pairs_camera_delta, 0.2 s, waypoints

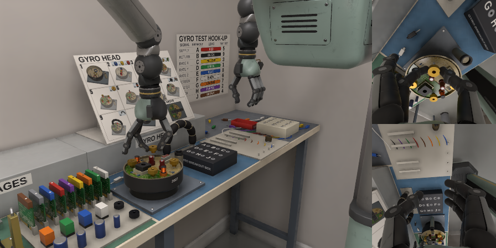R 212 -86 1098, 1 96 28, 75 18 -63, 44, tips 0 -32 145, 23 30 147, 0 30 147, -23 30 147. L -96 65 897, 2 96 28, 100 -3 1, 19, tips 0 19 145, 23 -78 145, 0 -17 146, -23 -78 145. Base. Camera 427, 0 -96 -28

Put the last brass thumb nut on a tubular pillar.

R: position x=+0 y=+0 z=+0 grip=-1 thumb thumb_x=+0 thumb_y=+1 thumb_z=+0 index index_x=+0 index_y=+0 index_z=+0 middle middle_x=+0 middle_y=+1 middle_z=+0 ring ring_x=+0 ring_y=+0 ring_z=+0 | L: position x=+0 y=+5 z=+4 rotation rx=-0.1 ry=-0.1 rz=+0.5 grip=-15 thumb thumb_x=+0 thumb_y=-9 thumb_z=-3 index index_x=+0 index_y=+0 index_z=+0 middle middle_x=+0 middle_y=+14 middle_z=-5 ring ring_x=+0 ring_y=+0 ring_z=+0 | base forward=+0 left=+0 turn_left=+0.0
